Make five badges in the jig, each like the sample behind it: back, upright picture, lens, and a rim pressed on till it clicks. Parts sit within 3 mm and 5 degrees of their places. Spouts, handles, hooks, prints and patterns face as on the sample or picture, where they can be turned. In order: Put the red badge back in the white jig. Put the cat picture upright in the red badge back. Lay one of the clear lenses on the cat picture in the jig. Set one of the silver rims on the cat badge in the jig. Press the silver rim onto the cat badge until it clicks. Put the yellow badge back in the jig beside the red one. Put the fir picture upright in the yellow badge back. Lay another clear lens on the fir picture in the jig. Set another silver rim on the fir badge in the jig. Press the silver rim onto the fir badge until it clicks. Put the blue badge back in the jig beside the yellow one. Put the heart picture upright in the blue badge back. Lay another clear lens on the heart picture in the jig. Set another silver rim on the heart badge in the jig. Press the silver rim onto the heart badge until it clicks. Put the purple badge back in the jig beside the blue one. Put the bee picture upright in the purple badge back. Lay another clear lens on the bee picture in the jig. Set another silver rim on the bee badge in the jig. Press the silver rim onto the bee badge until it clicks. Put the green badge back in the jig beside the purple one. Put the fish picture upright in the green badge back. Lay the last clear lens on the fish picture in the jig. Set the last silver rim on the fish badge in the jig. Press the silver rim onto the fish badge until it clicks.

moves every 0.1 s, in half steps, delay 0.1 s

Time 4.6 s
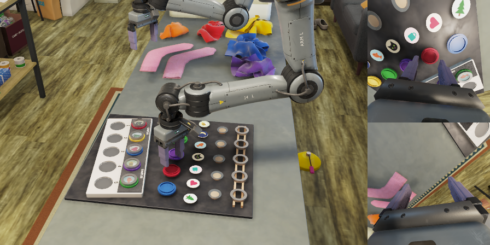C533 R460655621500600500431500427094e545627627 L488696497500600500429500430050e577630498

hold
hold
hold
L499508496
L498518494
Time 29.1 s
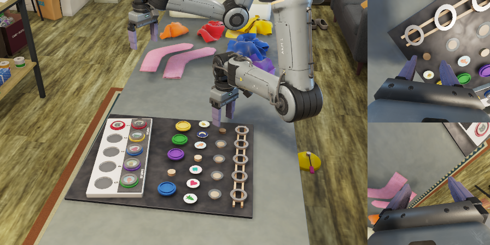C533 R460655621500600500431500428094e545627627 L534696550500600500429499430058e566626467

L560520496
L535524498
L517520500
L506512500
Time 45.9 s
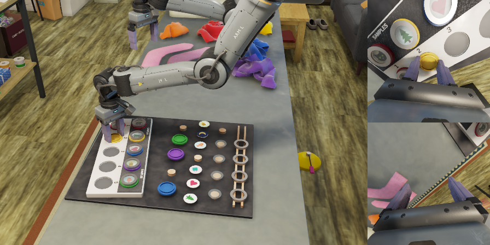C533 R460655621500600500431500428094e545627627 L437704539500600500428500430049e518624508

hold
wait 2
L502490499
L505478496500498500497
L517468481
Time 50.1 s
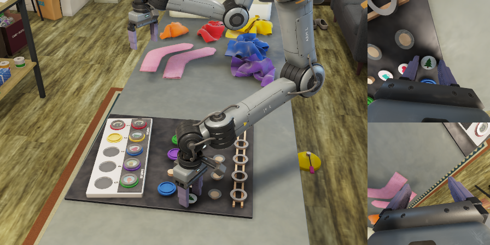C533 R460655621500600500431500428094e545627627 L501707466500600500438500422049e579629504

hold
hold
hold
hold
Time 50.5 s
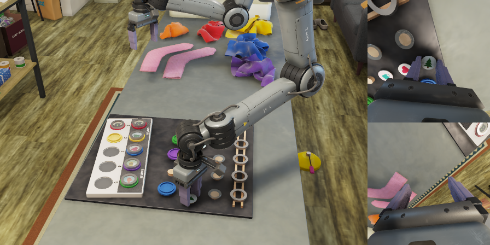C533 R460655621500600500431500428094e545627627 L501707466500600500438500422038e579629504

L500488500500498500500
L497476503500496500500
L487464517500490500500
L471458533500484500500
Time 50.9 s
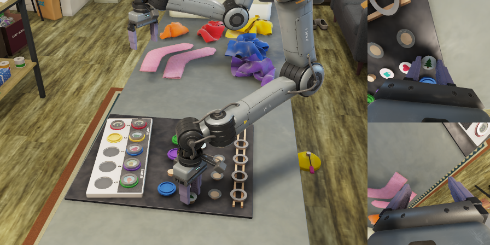C533 R460655621500600500431500428094e545627627 L501704466500600500439500421038e578629505

L453464552500482500500
L439476568500484500500
L433488574500484500500
L431496577500482500500
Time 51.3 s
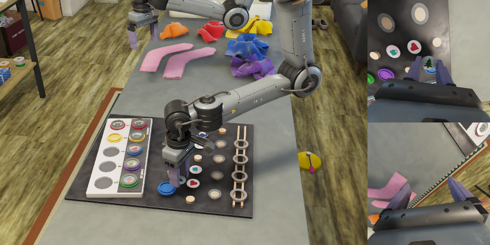C533 R460655621500600500431500428094e545627627 L492697477500600500449500414038e576630504

L431498577500482500500
L433500576500482500500
L433500576501482502500
L431500577503482501500
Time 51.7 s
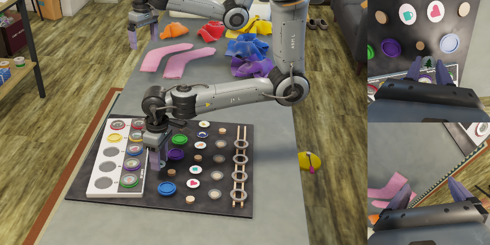C533 R460655621500600500431500428094e545627627 L477696494500600499462500408038e566632497

L431500577502484499500
L431498577500484500500
L431498577500482500500
L432500579501482502500
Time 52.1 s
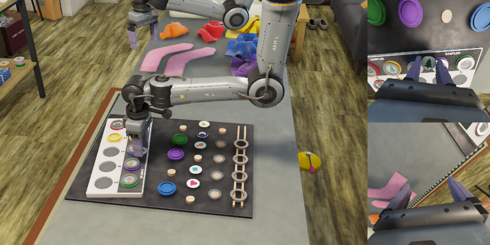C533 R460655621500600500431500428094e545627627 L461696511500600500474500403038e551633498

L432502579501482502500
L433504576500484500500
L436508571500484500500
L445514561501484502500
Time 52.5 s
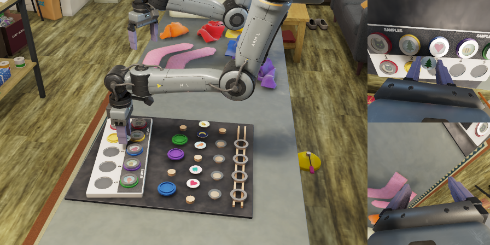C533 R460655621500600500431500428094e545627627 L446697528500600499488500401038e533629504

L463524545501486502500
L479528526502490499500
L491522510
L496512501501498502500
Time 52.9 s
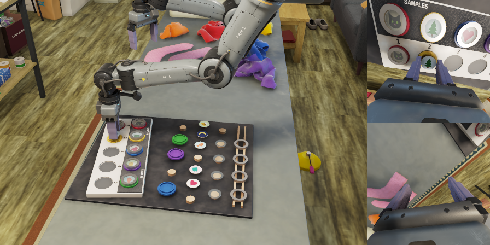C533 R460655621500600500431500428094e545627627 L438701538501600500498500400038e521624511

L502506499
hold
L500500500
hold
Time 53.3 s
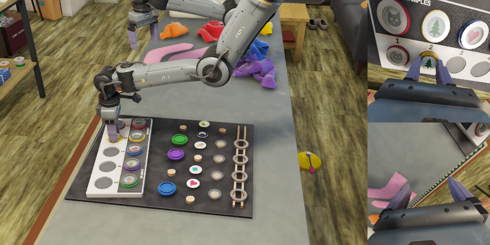C533 R460655621500600500431500428094e545627627 L437703539500600500499500400038e520624511

L500500500500500500508
hold
hold
hold
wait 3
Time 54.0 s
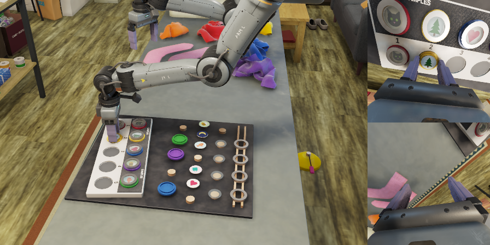C533 R460655621500600500431500428094e545627627 L437703539500600500499500400046e520624511

hold
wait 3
L502488499500502500500
L508476499500506500503
L531472498500514500500
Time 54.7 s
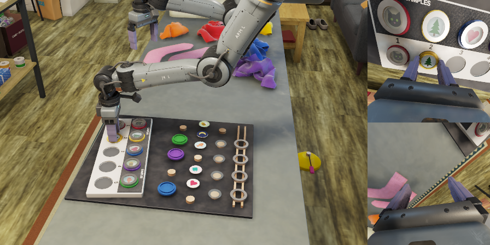C533 R460655621500600500431500428094e545627627 L437702539500600500499500400046e521624511

L557474495500520500500
L584484492499522498500
L599490493499524498500
L607496492500524500500
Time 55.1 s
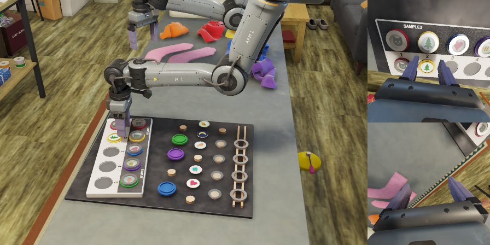C533 R460655621500600500431500428094e545627627 L449697538500600500485500401049e533629506

L609500490500524500500
L609502490499524498500
L605500491499522498500
L606500493500524500500
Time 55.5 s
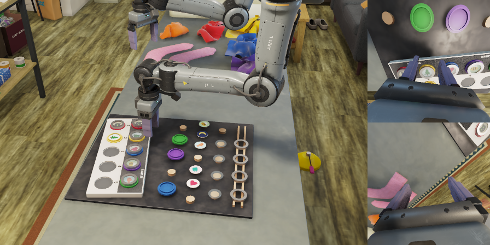C533 R460655621500600500431500428094e545627627 L472696536500600500468500405049e554633497

L607502492500524500500
L607502490500522500500
L605500491500522500500
L606502493501524497500
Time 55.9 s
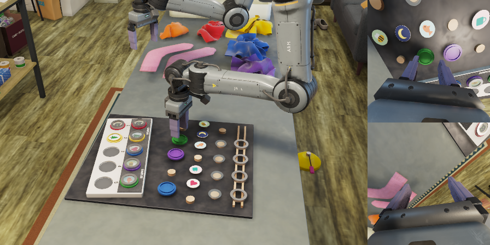C533 R460655621500600500431500428094e545627627 L496696534499600500451499413049e572630486

L605506491501524497500
L597510492500524500500
L586516491500522500500
L562526495500518500500
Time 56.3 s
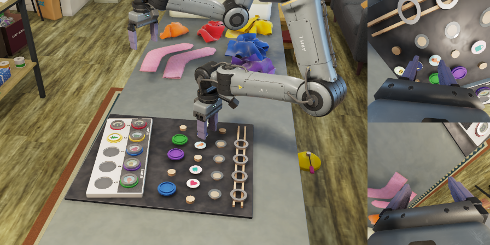C533 R460655621500600500431500428094e545627627 L519697532500600500436500423049e582623470

L536528500500514500500
L513522500
L502514499
L500506500
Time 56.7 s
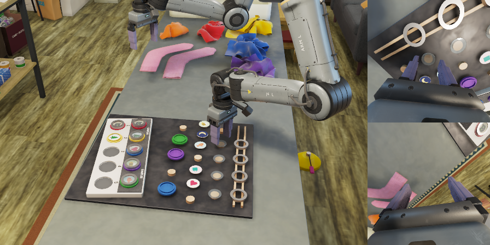C533 R460655621500600500431500428094e545627627 L528702531499600500429499430049e581621462

L500502500
hold
hold
L500510500
L500520500e507504514
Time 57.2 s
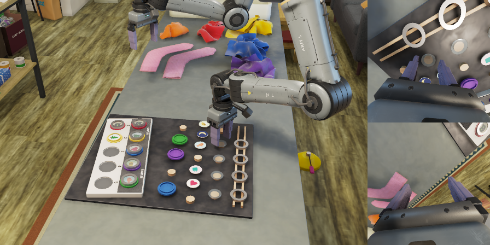C533 R460655621500600500431500428094e545627627 L528703531500600500429500430049e581621463

L500516500e506504513
L503508501e501502504
Le498500501
hold
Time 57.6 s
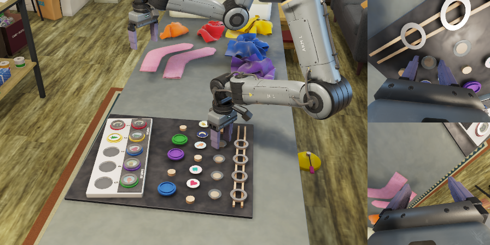C533 R460655621500600500431500428094e545628627 L528706531500600500429500430049e582622465

hold
L500500500500500500486
hold
hold
hold
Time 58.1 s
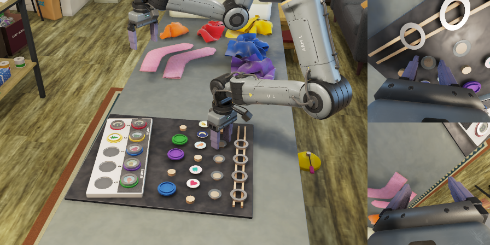C533 R460655621500600500431500428094e545627627 L528706531500600500429500430049e582621465

hold
hold
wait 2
L498488501
L494476502
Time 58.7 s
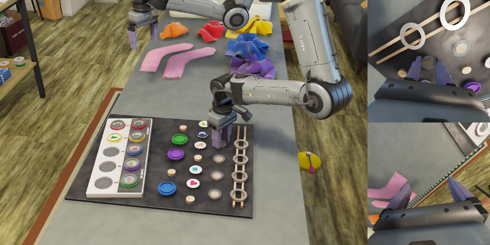C533 R460655621500600500431500428094e545627627 L528706531500600500429500430037e582621465

L477464502
L454458503
L424464505
L401478509
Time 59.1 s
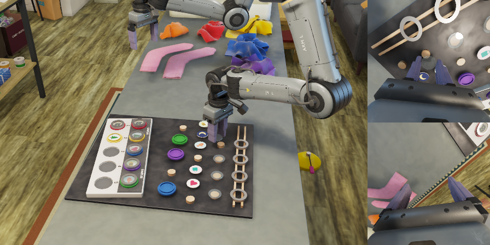C533 R460655621500600500431500428094e545627627 L523699532500600500429500430037e583622467

L391490510
L391496508
L393498508500500500500
L391498508
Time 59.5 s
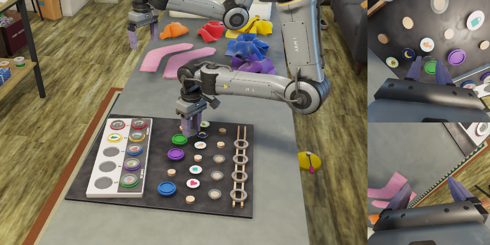C533 R460655621500600500431500428094e545627627 L500696534500600500429500430037e575629484

L391500510
L391500508
L391500508
L393498508
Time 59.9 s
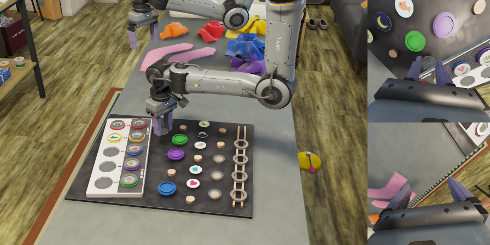C533 R460655621500600500431500428094e545627627 L476696536500600500429500430037e557633496

L393500508
L393502510
L399508508
L412516507
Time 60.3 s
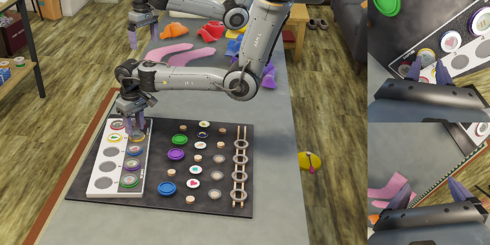C533 R460655621500600500431500428094e545627627 L452696538500600500428500430037e536630504

L438524505
L465526502
L487524500
L497514499
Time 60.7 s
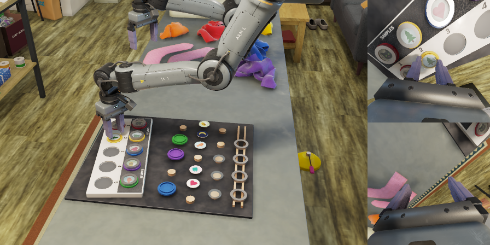C533 R459654621500600500431500428094e545627627 L438700539500600500429500430037e520624508

L500506500
L500502500
hold
hold
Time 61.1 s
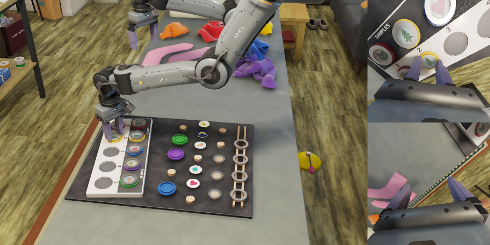C533 R460655621500600500431500428094e545627627 L437703539500600500429500430037e519624508

L500500500500500500510
hold
hold
hold
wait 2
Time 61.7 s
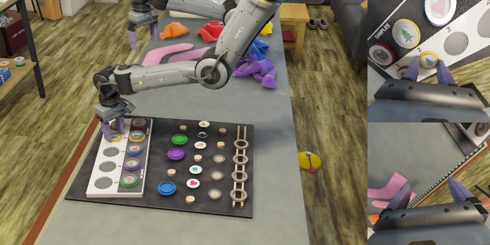C533 R460655621500600500431500428094e545627627 L437703539500600500429500430044e519624508

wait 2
L504488499
L510476499500500500511
L533474497
L559474494
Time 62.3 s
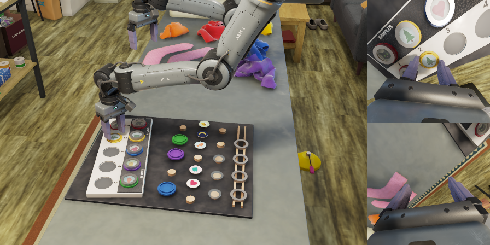C533 R460655621500600500431500428094e545627627 L438700539500600500429500430047e521625508

L588482491
L605490491
L611498491
L611500491
